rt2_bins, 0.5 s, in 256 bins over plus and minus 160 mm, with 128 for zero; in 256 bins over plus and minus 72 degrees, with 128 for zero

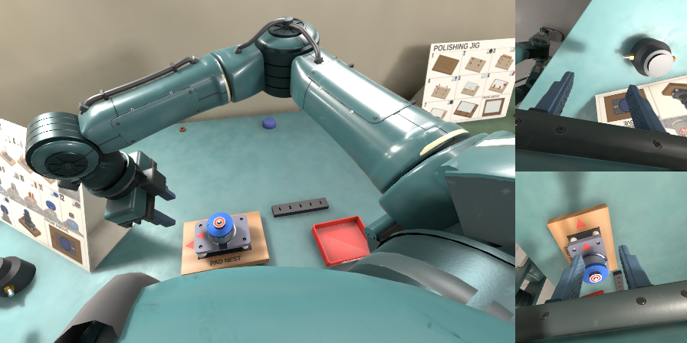R 383 2 165, 7 -28 -96, 94 -31 16, 46. L 402 328 157, -1 0 -100, 99 15 -1, 70. Base. Head -30 48. Camera 98 -39 527, 58 -33 -74, -50 -87 0

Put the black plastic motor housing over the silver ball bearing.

0 146 159 135 102 120 200 147 152 165 126 128 128 191 93 128 128 128 128 128
